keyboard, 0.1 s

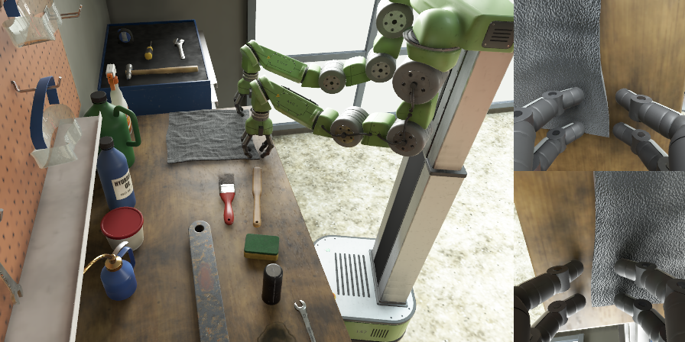R -13 935 1438, -6 100 -1, -99 -6 -13, 28, tips 18 -22 147, 18 22 146, -18 22 146, -18 -22 146. L 22 935 1176, -6 100 -1, 99 6 12, 28, tips 18 22 147, 18 -22 147, -18 -22 147, -18 22 147. Camera 952, 2 66 75, 100 -3 0

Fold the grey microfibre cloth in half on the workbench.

R> x5 thumb 0 5 0 index 0 -5 0 middle 0 -4 0 ring 0 6 0 L> x6 thumb 0 -5 0 index 0 5 0 middle 0 5 0 ring 0 -5 0
